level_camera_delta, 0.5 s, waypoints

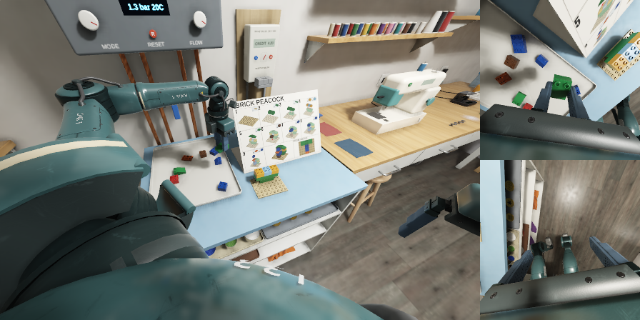R 348 290 91, 0 100 0, 73 0 -68, 110. L -71 371 497, 0 100 1, 68 0 -73, 30. Base. Head 43 42. Camera 1298, 0 67 74, 100 0 0

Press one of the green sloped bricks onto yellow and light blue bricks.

R500500500 L615508458500541500470 B500500500 E499500
